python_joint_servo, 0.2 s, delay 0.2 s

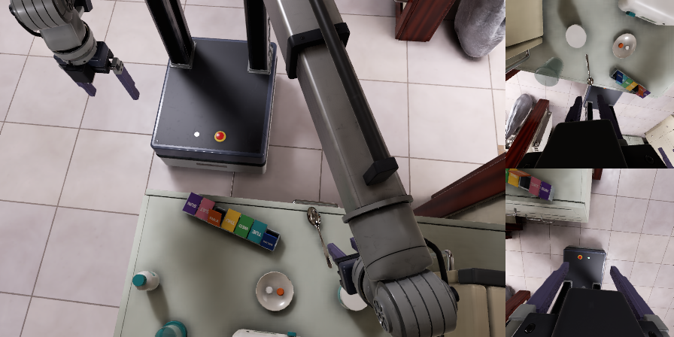R joints -19 12 2 0 -90 19, 442 -36 194, 0 0 -100, 0 -100 0, 80. L joints 22 202 184 0 -111 -1, 702 431 210, -34 -13 -93, 36 -93 0, 28. Torso joints 763. Camera 783 317 831, -31 -8 -95, -11 99 -5
right.servo_j([-0.328, 0.012, 0.002, -0.001, -1.571, 0.327])
right.gripper.move(0.080)
left.servo_j([0.378, 0.202, 0.184, -0.008, -1.936, -0.015])
left.gripper.move(0.028)
torso.move(0.763)

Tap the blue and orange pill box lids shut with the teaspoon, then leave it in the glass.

left.servo_j([0.377, 0.202, 0.184, -0.008, -1.935, -0.015])
torso.move(0.715)
